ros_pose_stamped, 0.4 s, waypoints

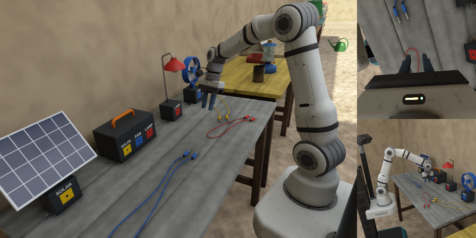R 532 -44 142, 0 32 -95, 100 -3 0, 30. Base. Camera -68 696 581, 65 -60 -46, -71 -70 -8
pose: {position: {x: 0.5315, y: -0.0441, z: 0.1423}, orientation: {x: -0.708, y: -0.687, z: -0.116, w: 0.116}}
gripper: {position: 0.0303}
base: {forward: 0.0000, left: 0.0000, turn_left: 0.000}

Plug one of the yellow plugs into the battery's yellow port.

pose: {position: {x: 0.5692, y: -0.1420, z: 0.1129}, orientation: {x: -0.520, y: -0.827, z: -0.111, w: 0.182}}
base: {forward: 0.0002, left: 0.0000, turn_left: 0.000}
